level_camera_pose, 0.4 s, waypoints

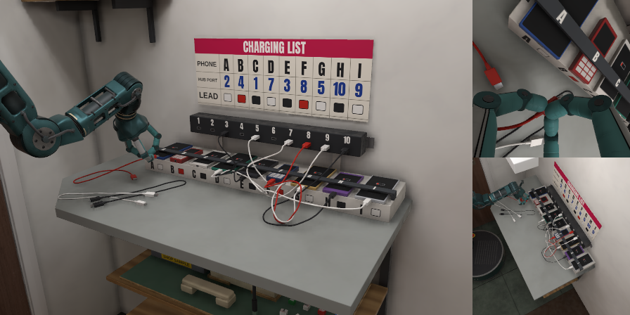R -264 412 1226, 40 89 24, 87 -27 -42, 4, tips 0 -15 136, 1 0 132, -13 8 136. Base. Camera 491, -1 33 95, 100 3 0
R434603556540589524587473458004t500500500i500500500m500500500 B500500500

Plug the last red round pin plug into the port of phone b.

R446604559526588540596475491000t499514488i502502504m516486482
